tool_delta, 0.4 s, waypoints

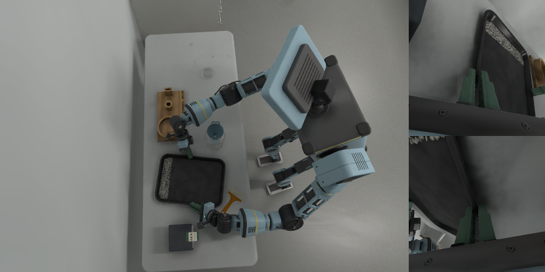R -91 1536 459, 28 78 -56, 10 56 82, 7. L -73 1534 192, -72 52 45, 9 -57 82, 7. Base. Camera 1562, -1 94 35, 100 1 0

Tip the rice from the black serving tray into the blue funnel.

R477474458500499501493 L535538471500500500493 B500500500
